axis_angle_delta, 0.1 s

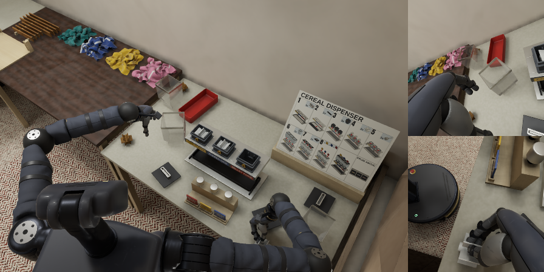R 297 -426 53, -57 -16 -80, 50 71 -50, 0, tips 15 39 124, 24 51 125, 6 53 125, -10 40 61, -21 39 55. L 651 69 308, 0 1 -100, -100 3 0, 77, tips 15 -1 124, 24 -92 126, 6 -93 126, -10 -40 66, -22 -39 59. Base. Camera -195 -320 1337, 61 11 -78, 12 -99 -5

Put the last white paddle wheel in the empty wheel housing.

right position: 0.0 0.1 0.6; thumb: 0.2 1.5 -0.6; index: -0.2 -0.8 -0.3; middle: 0.0 -0.7 -0.4; ring: 0.0 0.0 -0.2; little: 0.0 0.0 -0.1
left position: 0.0 0.0 0.0; thumb: 0.0 0.0 0.0; index: 0.0 0.0 0.0; middle: 0.0 0.0 0.0; ring: 0.0 -0.1 -0.1; little: 0.0 0.0 -0.1
base: 0.0 0.0 0.0
